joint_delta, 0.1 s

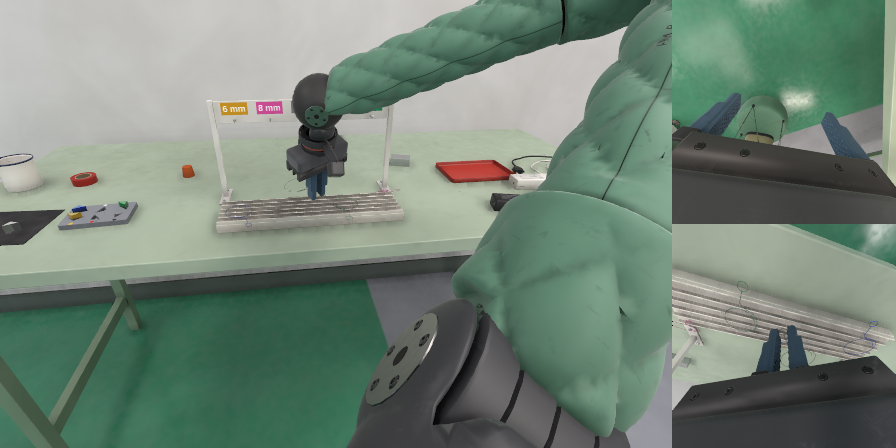R joints 30 130 -39 133 93 -60 49, 441 -651 91, 21 -27 -94, 44 88 -16, 11. L joints 104 23 -85 103 105 -97 82, 677 -73 162, 0 0 -100, 0 -100 0, 110. Torso joints 464. Camera 100 -84 407, 39 -76 -51, -89 -46 0

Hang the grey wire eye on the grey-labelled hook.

R503511527498466488266498
